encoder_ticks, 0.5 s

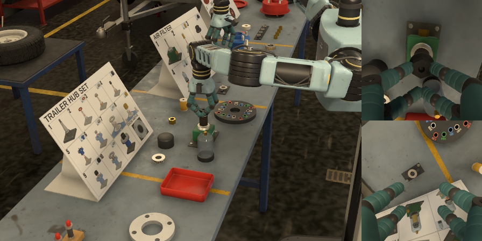R joints 129 71 -122 101 102 -93 -19, 453 -378 219, 0 0 -100, 69 72 0, 46, tips 19 -31 131, 19 31 131, -19 31 131, -19 -31 131. L joints 100 11 -106 80 -78 78 -121, 492 1 123, 0 0 -100, -99 13 0, 17, tips 19 16 130, 19 -17 131, -19 -5 126, -19 5 126. Torso joints 723. Base. Camera 340 1418 904, 14 -86 -50, -99 -14 -4
3514,2860,662,3201,3208,992,1831,46,19,-31,131,19,31,131,-19,31,131,-19,-31,131,3187,2177,839,2958,1163,2933,668,17,19,16,130,19,-17,131,-19,-5,126,-19,5,126,723,0,0,2048

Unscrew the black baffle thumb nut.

3513,2860,662,3201,3208,993,1831,46,19,-32,131,19,31,131,-19,31,131,-19,-31,131,3234,2158,791,2999,1210,2895,1539,3,19,-6,119,19,19,109,-19,16,113,-19,-16,113,724,0,0,2048
